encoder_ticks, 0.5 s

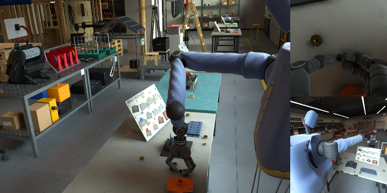R joints 91 24 -118 125 -67 -15 19, 522 -57 2, 1 -1 -100, -98 20 -1, 19, tips 0 -22 159, 15 20 160, -15 20 160. Torso joints 774. Base. Camera 282 1134 871, 31 -89 -33, -95 -31 -5
3086,2322,708,3472,1284,1878,2267,19,0,-22,159,15,20,160,-15,20,160,774,0,0,2048

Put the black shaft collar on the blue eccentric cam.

3083,2322,707,3469,1285,1875,2265,10,0,-17,159,15,16,161,-15,16,160,774,0,0,2048
